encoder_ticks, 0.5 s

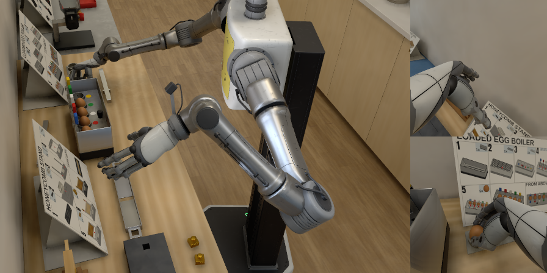R joints 22 45 -27 75 58 -32 34, 712 -408 53, 17 51 -84, 97 -25 5, 28, tips 15 26 134, 26 68 135, 7 74 136, -11 44 68. L joints -26 66 60 136 -117 77 -76, 427 477 495, 74 -36 -56, -41 -91 5, 104, tips 9 10 133, 25 -112 135, 6 -113 135, -11 -113 131. Torso joints 850. Base. Camera 295 1324 1267, -7 -76 -65, -100 4 6
2298,2558,1740,2903,2714,1687,2434,28,15,26,134,26,68,135,7,74,136,-11,44,68,1752,2803,2736,3594,713,2925,1178,104,9,10,133,25,-112,135,6,-113,135,-11,-113,131,850,0,0,2048

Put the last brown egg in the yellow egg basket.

2291,2568,1753,2938,2685,1663,2474,13,16,37,132,25,63,133,7,66,133,-11,45,62,1751,2803,2738,3594,714,2925,1177,104,9,10,133,25,-112,135,6,-113,135,-11,-113,131,850,0,0,2048
